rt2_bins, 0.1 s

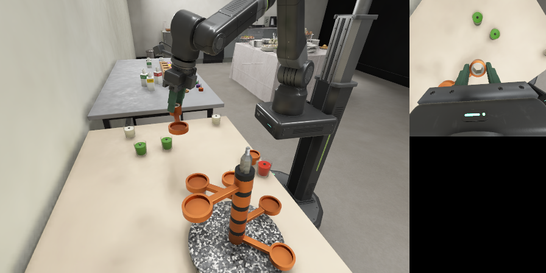R 606 225 251, 22 -15 -96, -56 -83 1, 38. Camera 628 842 502, -16 -84 -51, -98 18 0

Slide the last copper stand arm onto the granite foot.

0 122 145 134 129 128 126 197
